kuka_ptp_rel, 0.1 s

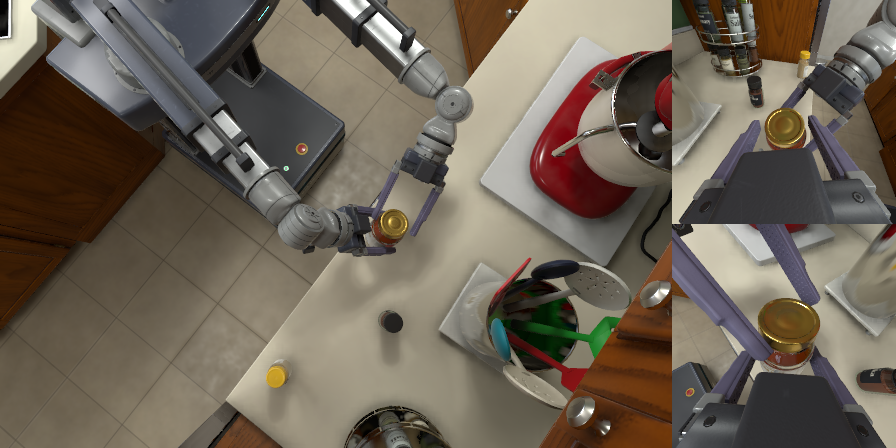R joints 11 46 46 37 -66 -70, 653 -153 986, 50 46 -73, 75 -65 10, 69. L joints -10 83 91 61 -72 -72, 657 -135 1050, 17 -87 -46, -96 -25 12, 70. Torso joints 671. Camera 650 -319 1887, -10 13 -99, 80 60 0

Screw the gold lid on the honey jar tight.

R: PTP_REL {A1 -1.21, A2 -4.7, A3 -4.8, A4 -3.11, A5 3.33, A6 4.33}
R: GRIP(59.1)
L: PTP_REL {A1 -0.55, A2 -4.8, A3 -4.8, A4 -0.84, A5 2.97, A6 3.56}
